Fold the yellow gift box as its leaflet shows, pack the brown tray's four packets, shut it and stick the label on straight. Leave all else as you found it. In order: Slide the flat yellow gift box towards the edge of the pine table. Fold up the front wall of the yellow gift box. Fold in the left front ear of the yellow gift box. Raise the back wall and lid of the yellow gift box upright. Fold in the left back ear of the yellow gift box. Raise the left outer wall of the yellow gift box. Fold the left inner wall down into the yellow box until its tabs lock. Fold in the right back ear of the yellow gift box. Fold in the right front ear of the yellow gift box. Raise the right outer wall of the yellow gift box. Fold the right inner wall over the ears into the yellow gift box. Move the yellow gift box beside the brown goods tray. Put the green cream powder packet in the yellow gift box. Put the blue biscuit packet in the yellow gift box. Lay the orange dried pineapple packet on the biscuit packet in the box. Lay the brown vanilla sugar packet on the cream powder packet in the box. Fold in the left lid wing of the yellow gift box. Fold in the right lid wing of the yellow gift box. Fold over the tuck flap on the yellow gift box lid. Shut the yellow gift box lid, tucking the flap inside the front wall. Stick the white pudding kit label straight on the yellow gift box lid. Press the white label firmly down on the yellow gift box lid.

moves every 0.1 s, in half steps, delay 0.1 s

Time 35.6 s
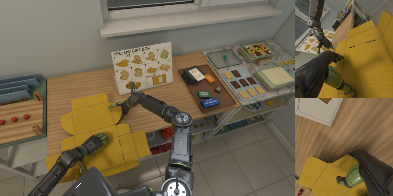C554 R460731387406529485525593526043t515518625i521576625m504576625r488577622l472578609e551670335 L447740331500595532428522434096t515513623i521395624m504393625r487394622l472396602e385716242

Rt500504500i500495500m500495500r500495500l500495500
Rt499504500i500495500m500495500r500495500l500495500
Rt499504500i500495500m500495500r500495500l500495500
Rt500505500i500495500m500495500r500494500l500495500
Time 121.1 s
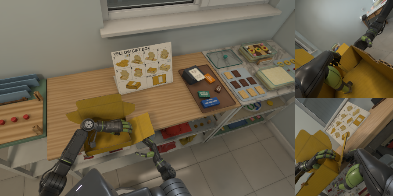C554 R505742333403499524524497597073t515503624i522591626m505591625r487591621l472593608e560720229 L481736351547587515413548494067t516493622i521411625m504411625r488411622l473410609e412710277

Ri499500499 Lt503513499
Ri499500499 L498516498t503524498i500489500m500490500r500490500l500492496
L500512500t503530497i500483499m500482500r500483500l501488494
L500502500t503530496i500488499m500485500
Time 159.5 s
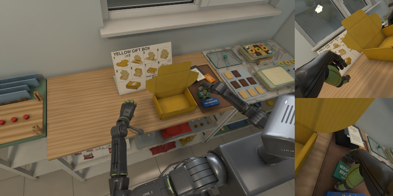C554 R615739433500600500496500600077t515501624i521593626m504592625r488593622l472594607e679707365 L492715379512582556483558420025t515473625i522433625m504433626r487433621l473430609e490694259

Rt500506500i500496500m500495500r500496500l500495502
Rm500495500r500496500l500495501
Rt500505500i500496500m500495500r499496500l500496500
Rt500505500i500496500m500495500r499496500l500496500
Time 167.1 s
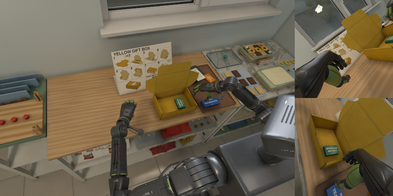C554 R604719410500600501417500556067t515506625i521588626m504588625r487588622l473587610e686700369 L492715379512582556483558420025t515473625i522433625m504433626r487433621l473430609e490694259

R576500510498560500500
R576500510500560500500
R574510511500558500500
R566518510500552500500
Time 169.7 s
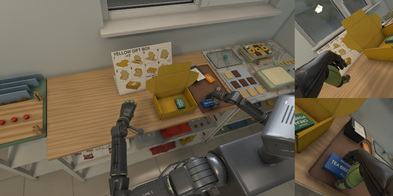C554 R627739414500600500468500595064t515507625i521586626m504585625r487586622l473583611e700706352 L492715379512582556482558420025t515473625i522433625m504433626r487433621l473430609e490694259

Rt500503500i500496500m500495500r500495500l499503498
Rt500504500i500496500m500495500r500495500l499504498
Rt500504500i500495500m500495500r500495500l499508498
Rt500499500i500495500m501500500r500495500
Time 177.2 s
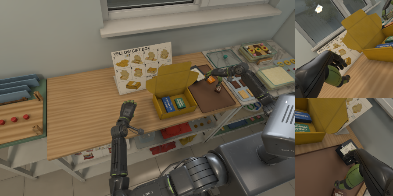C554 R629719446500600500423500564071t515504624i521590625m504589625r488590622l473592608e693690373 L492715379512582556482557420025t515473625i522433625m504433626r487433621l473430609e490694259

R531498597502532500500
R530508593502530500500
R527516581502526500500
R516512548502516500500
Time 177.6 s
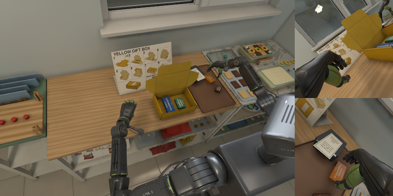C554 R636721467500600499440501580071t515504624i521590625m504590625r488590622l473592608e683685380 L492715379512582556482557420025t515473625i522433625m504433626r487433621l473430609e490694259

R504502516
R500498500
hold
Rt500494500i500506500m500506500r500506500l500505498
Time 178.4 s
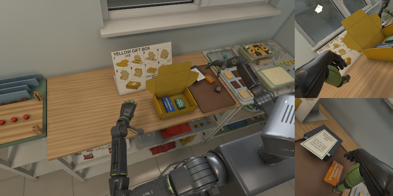C554 R637724471500600500444500583096t515489623i521605624m504605625r488603622l472601604e678684382 L492715379512582556482557420025t515473625i522433625m504433626r487433621l473430609e490694259

R502516498
R500516498
R500514498502498500500
R500518498
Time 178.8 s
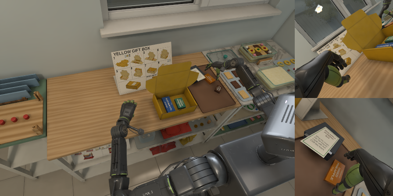C554 R637728471500600500444500583096t515488623i521606624m504606625r488607622l472604602e678685382 L492715379512582556482557420025t515473625i522433625m504433626r487433621l473430609e490694259

R502534498
R502550500
R502548500
R502534498
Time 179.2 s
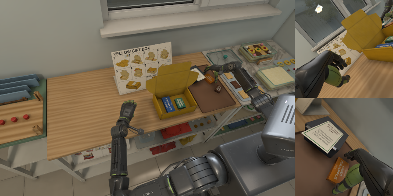C554 R637736471500600500443500582096t515488623i521606624m504606625r488607622l472604602e676688381 L492715379512582556482557420025t515473625i522433625m504433626r487433621l473430609e490694259

R500514498
R502502498
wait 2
Rt500509501i500495501m500495500r500495500l500497502
hold
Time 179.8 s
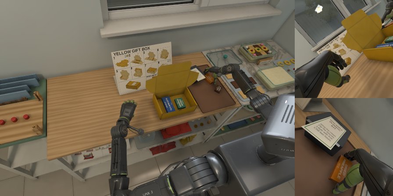C554 R637740471500600500443500582096t515488623i521606624m504606625r488607622l472604602e675689380 L492715379512582556482557420025t515473625i522433625m504433626r487433621l473430609e490694259

Rt500508501i500493501m500495500l500496502
Rt500506500i500495500m500495500r500496500l501496502
Rt500506500i500495500m500495500
Rt499500500i500501500m500495500r500496500
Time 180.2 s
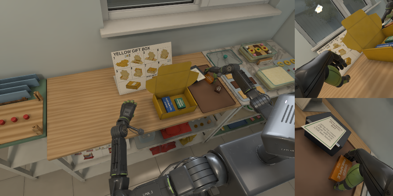C554 R637740471500600500443500582085t515498624i521597626m504600625r488601622l472599605e675689380 L492715379512582556482557420025t515473625i522433625m504433626r487433621l473430609e490694259

Rt500499500m500495500r500496500l500497501
Rt500506500i500497500m500499500r500493500l500495502
Rt500512500i500494500
Rt500516501i500493501m500499500r499500500
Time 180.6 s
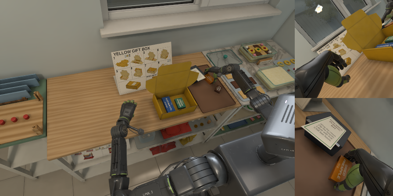C554 R637740471500600500443500582082t515499624i521596625m504596625r488595622l472594607e675689380 L492715379512582556482557420025t515473625i522433625m504433626r487433621l473430609e490694259

R500496498t500516501m500498500r500499500
R500490498t500514501m500497500
R502480498i499492501
R502460498t499512500
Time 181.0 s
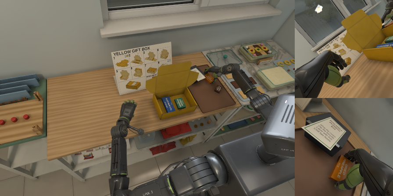C554 R637739471500600500443500582080t516502624i521597625m504597625r488597622l473593608e675689380 L492715379512582556482557420025t515473625i522433625m504433626r487433621l473430609e490694259

R499440496
R498418488500502500500
R498406472500504500500
R494428438498508500500
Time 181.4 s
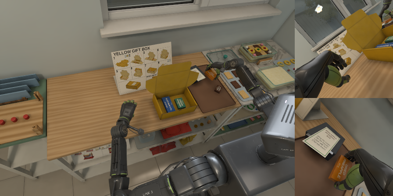C554 R637724469500600501444500583080t515501624i521596625m504597625r488596622l473593608e679686381 L492715379512582556482557420025t515473625i522433625m504433626r487433621l473430609e490694259

R492460408498510500500e566518465
R488484393498512500500
R484496389498512500500
R472500393498512500500
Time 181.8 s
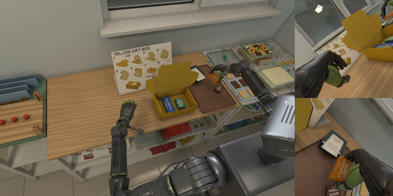C554 R635716450500600501451500587080t515501624i521596625m504597625r488596622l473593608e692689374 L493715379512582556482558420025t515473625i522433625m504433626r487433621l473430609e490694259

R460502396498512500500
R445502406498512500500
R431502416498512500500
R416500430498512500500
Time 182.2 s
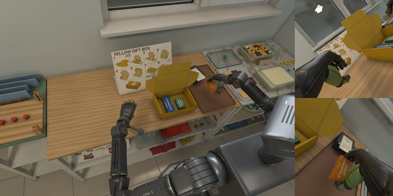C554 R625716429500600501460500591080t515501624i521596625m504597625r488596622l473593608e696694368 L493715379512582556482557420025t515473625i522433625m504433626r487433621l473430609e490694259

R408500441498512500500
R401498452500510500500
R398498459500506500500
R398498463
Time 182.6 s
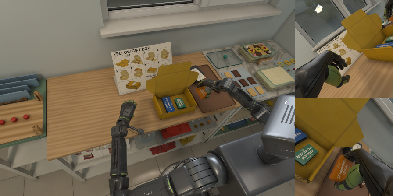C554 R604717417500600500467500595080t515501624i521596625m504597625r488596622l473593608e681700371 L492715379512582556483557420025t515473625i522433625m504433626r487433621l473430609e490694259

R399498467
R397498467500502502500
R397500465e408492506
R399498465e417470517
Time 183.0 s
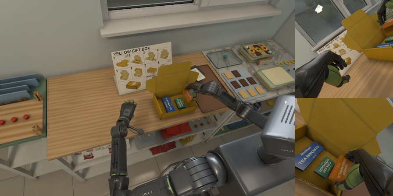C554 R580717410500600500469500595080t515501624i521596625m504597625r488596622l473593608e659702374 L492715379512582556483557420025t515473625i522433625m504433626r487433621l473430609e490694259

R399498467e422454522
R399500467e416462509
R407502470e416478491
R445500479
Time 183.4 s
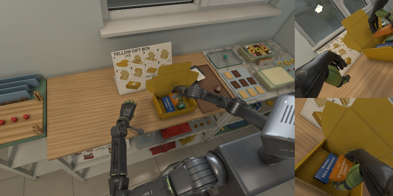C554 R558717403500600500469500595080t515501624i521596625m504597625r488596622l473593608e641695377 L492715379512582556483557420025t515473625i522433625m504433626r487433621l473430609e490694259

R485498492
R504498499
hold
hold
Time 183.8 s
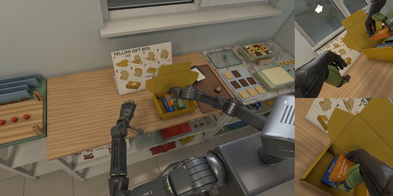C554 R553718401500600500469500595080t515501624i521596625m504597625r488596622l473593608e634694375 L492715379512582556482557420025t515473625i522433625m504433626r487433621l473430609e490694259

hold
R502522498
R504548497
R504558499
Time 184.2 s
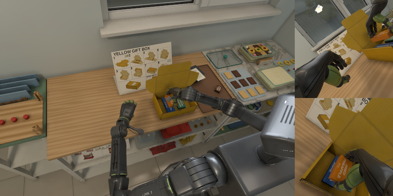C554 R553721401500600500469500595080t515501624i521596625m504597625r488596622l473593608e635695375 L492715379512582556483558420025t515473625i522433625m504433626r487433621l473430609e490694259

R504554499
R504542497500502500500
R502530498t499513501i501493501
R500514498
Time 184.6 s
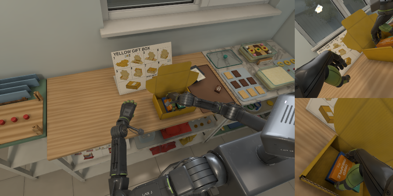C554 R553732401500600500469500595080t515501624i521596625m504597625r488596622l473593608e637700372 L492715379512582556482558420025t515473625i522433625m504433626r487433621l473430609e490694259

hold
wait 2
Rt500506500i500497500m500498500r500498500
Rt500500499i500499500m500499500r500499500
Rt500498500i500502500m500502500r500502500l500502499
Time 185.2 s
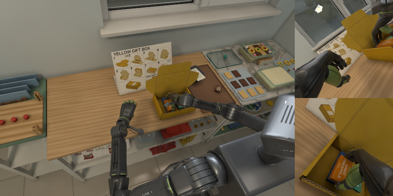C554 R553733401500600500469500595081t515501624i521596625m504597625r488596621l473593608e637700371 L492715379512582556482558420025t515473625i522433625m504433626r487433621l473430609e490694259

Rt500496500i500504500m500505500r500504500l500504498
Rt500492500i500504500m500508500r500508500l500510496
R504498499i500504500m500504500r500505500l500509496
Rr500502500l500505498
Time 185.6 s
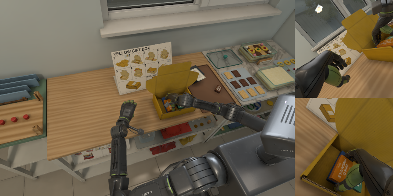C554 R553734401500600500469500595094t514493624i522601625m504603625r488603622l472600604e637700371 L492715379512582556483558420025t515473625i522433625m504433626r487433621l473430609e490694259

hold
R506474501l500499501
R517432504t501500500e503474522
R540418511e522470531
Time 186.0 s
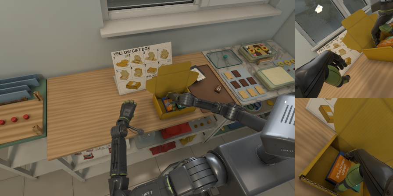C554 R554730401500600500469500595096t514491624i522603625m504603625r488603622l472602603e637700372 L492715379512582556483558420025t515473625i522433625m504433626r487433621l473430609e490694259

R571440521
R594470528
R605488531
R607496532
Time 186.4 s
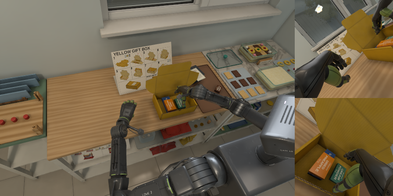C554 R570719406500600500469500595096t515491624i522603625m504603625r488603622l473601604e648697377 L492715379512582556482558420025t515473625i522433625m504433626r487433621l473430609e489694259

R605498533500498500500e599496501
R603498533500494500500e602488497
R603498535500488500500
R604498537500480500500
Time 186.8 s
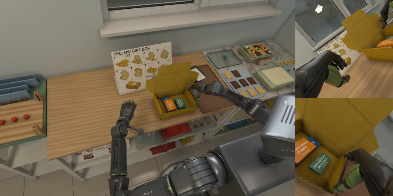C554 R593719414500600500466500594096t515491624i522603625m504603625r488603622l473601604e670696377 L492715379512582556482558420025t515473625i522433625m504433626r487433621l473430609e490694259

R602496541500474500500
R598496544500470500500
R599498548500470500500
R598498552500470500500
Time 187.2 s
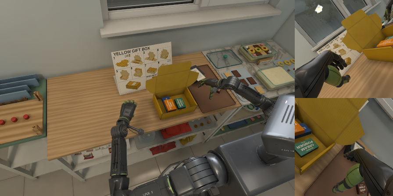C554 R615719423500600500448500585096t515491624i522603625m504603625r488603622l473601604e693691372 L492715379512582556483558420025t515473625i522433625m504433626r487433621l473430609e490694259

R596496554500470500500
R594498556500470500500
R592498559502468500500
R588504557502470500500
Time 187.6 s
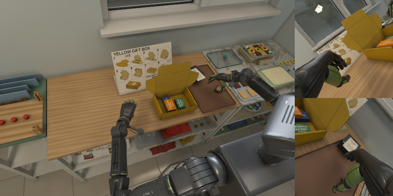C554 R635719435500600500430500571096t515491624i522603625m504603625r488603622l473601604e706683367 L492715379512582556482557420025t515473625i522433625m504433626r487433621l473430609e490694259

R586514555500472500500
R564516540500478500500
R529508518502488500500
R504500501
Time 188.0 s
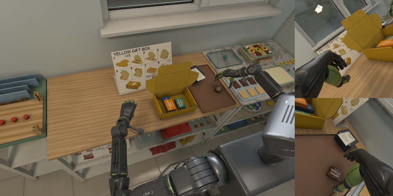C554 R651722446499600499418500557096t515491624i522603625m504603625r488603622l473601604e707681368 L493715379512582556482557420025t515473625i522433625m504433626r487433621l473430609e490694259

hold
hold
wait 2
R500500498
hold
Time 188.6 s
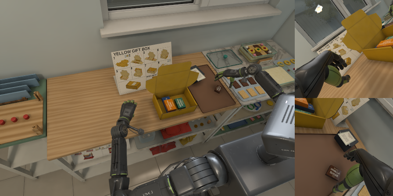C554 R651722446500600500418500557096t515491624i522603625m504603625r488603622l473601604e707681368 L493715379512582556482557420025t515473625i522433625m504433626r487433621l473430609e490694259

hold
hold
R502504498t500514500i499489500m500487500r500488500l500490505
R502512498
R502514498t500512500i500490499m500488500r500488500l500489504
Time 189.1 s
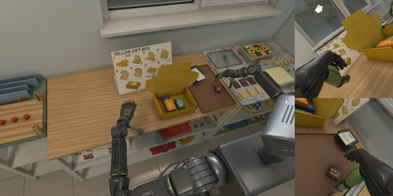C554 R651723446500600500418500557089t515495624i521599626m504600625r488600622l473598606e707681368 L493715379512582556482557420025t515473625i522433625m504433626r487433621l473430609e490694259

R500514500t500506500i500497500r500495500
R500514500500498500500i500495500m500495500r500495500
R502514498t500504500i500498500m500499500r500496500
R502514498t500508500i500496500m500499500
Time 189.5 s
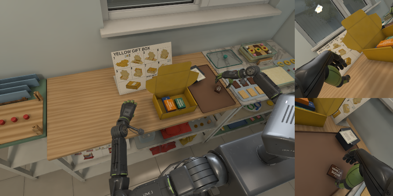C554 R651726446500600500417500556066t515508624i521589626m504587625r488588622l473584611e706683368 L493715379512582556482557420025t515473625i522433625m504433626r487433621l473430609e490694259

R502516498t500502500i500499500m500499500r500499500
R500534498t500498500i500498500m500498500
R500550500
R500548500
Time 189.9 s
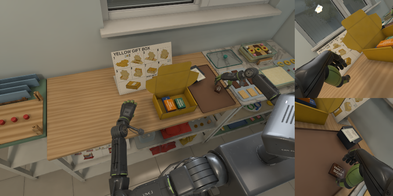C554 R651732445500600500417500556060t515511624i521586625m504586625r488585622l473583611e706685367 L493715379512582556482557420025t515473625i522433625m504433626r487433621l473430609e490694259

R502534500
R502516498
hold
hold
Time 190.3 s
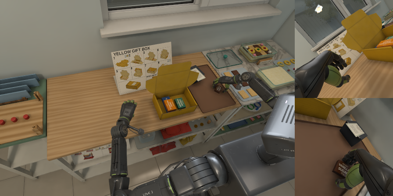C554 R651740446500600500417500556061t515509624i521585625m504585625r488585622l473583611e704688366 L493715379512582556482557420025t515473625i522433625m504433626r487433621l473430609e490694259

R500496500
Rt500505500i500495500m500495500r500495500l499502498
hold
Rt500505500i500495500m500495500r500495500
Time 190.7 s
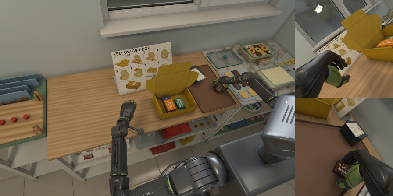C554 R651740446500600500417500556059t515510624i521584625m504584625r488584622l473584611e704688366 L493715379512582556482557420025t515473625i522433625m504433626r487433621l473430609e490694259

Rt500504500i500495500m500495500r500495500l500497500
Rt500504500i500495500m500495500r500495500l500494500
Rt500504500i500495500m500495500r500495500
Rt500504500i500495500m500495500r500495500l500495500
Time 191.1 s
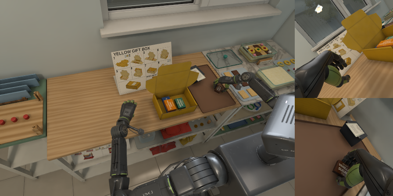C554 R651740446500600500417500556046t515516624i521577625m504577625r488577622l473581609e704688366 L493715379512582556482557420025t515473625i522433625m504433626r487433621l473430609e490694259

Rt499504500i500495500m500495500r500495500l500495500
Rt499499500i500495500m500495500r500495500l500495500
Rt500503500i500499500m500500499r500495500l500493500
Rt501509498i500498499m500500499r500499500
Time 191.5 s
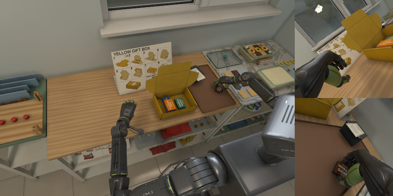C554 R651740446500600500417500556040t515517625i521572626m504572626r488571622l473575609e704688366 L493715379512582556482557420025t515473625i522433625m504433626r487433621l473430609e490694259

Rt501515498i500497499r500499500
Rt500513498i500496499m500498500
R500490498i500493499m500496499r500498499l500499500
R500480498r500497499
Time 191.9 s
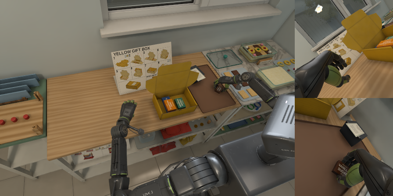C554 R651740446500600500417500556038t516520624i521573625m504573625r487571622l473570609e704688366 L493715379512582556482557420025t515473625i522433625m504433626r487433621l473430609e490694259

R502460498
R499442496r500498500e513472506
R493422493500502500500
R482414486500508500500
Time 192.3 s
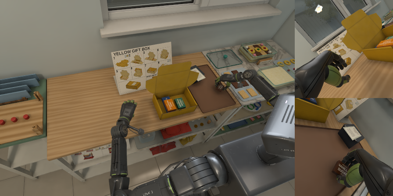C554 R651732446500600500417500556037t516520624i521572625m504572625r487571622l472569609e706684367 L493715379512582556482557420025t515473625i522433625m504433626r487433621l473430609e490694259

R458430473500514500500
R434456458500518500500
R421480452500520500500
R417492448498520500500
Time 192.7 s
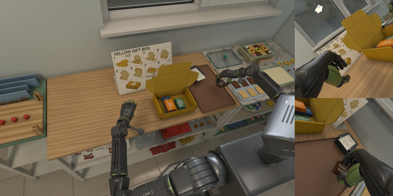C554 R642718440500600500423500564037t516520624i521572625m504572625r487571622l472569609e708680368 L493715379512582556482557420025t515473625i522433625m504433626r487433621l473430609e490694259

R415500449498520500500
R415498449500522502500
R415498449500522502500
R417498448500520500500
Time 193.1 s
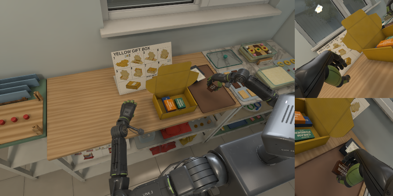C554 R623717430500600500434500575037t516520624i521572625m504572625r487571622l472569609e702684370 L492715379512582556482557420025t515473625i522433625m504433626r487433621l473430609e490694259

R415498453500520500500t498511498r501497499
R413498455498522500500
R412500457498522500500
R412500459500520500500
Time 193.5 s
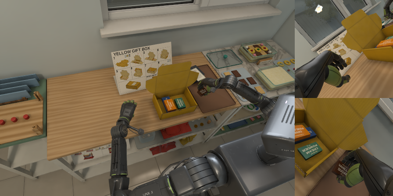C554 R604717419500600500447500585037t515520624i521572625m504572625r488571622l472569609e687691375 L492715379512582556483557420025t515473625i522433625m504433626r487433621l473430609e490694259

R411498465500520500500
R409498469500520500500
R408500474500520500500e396502509
R414504477500518500500
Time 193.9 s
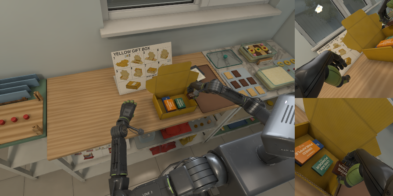C554 R584717412500600500461500592037t515520624i521572625m504572625r488571622l472569609e666695379 L492715379512582556483557420025t515473625i522433625m504433626r487433621l473430609e490694259

R448502487502510502500
R485500494502504502500
hold
hold
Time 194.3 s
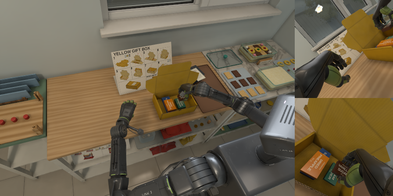C554 R572718409500600501469500595037t515520624i521572625m504572625r488571622l472569609e653695379 L492715379512582556483558420025t515473625i522433625m504433626r487433621l473430609e490694259

hold
hold
R500524500
R502550502
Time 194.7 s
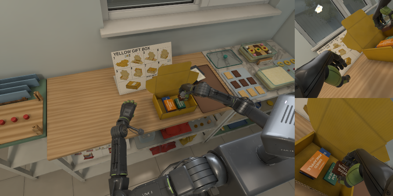C554 R572718409500600501469499595037t515520624i521572625m504572625r488571622l472569609e653695379 L492715379512582556482557420025t515473625i522433625m504433626r487433621l473430609e490694259

R504562501
R502558502
R502546502500500500500
R502532500
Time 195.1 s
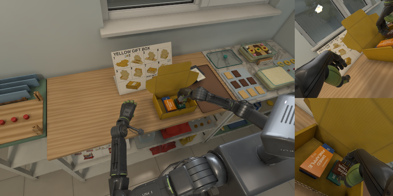C554 R572730409500600500469500595037t515520624i521572625m504572625r488571622l472569609e654700376 L492715379512582556483557420025t515473625i522433625m504433626r487433621l473430609e490694259

R502514500
hold
hold
Rt500506499i500497499m500498500r500499500
